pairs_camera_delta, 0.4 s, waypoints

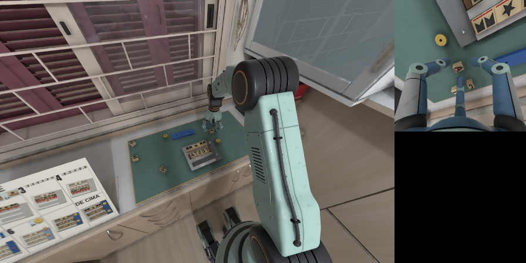R 88 -20 803, 0 66 75, -83 -42 37, 43, tips 0 -30 147, 26 15 146, -25 15 146. Base. Camera 685, 0 -66 -75

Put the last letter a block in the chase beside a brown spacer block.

position x=+4 y=-19 z=+54 rotation rx=+0.5 ry=-16.4 rz=-18.7 grip=-1 thumb thumb_x=+0 thumb_y=+0 thumb_z=+0 index index_x=+0 index_y=+0 index_z=+1 middle middle_x=+0 middle_y=+0 middle_z=+0
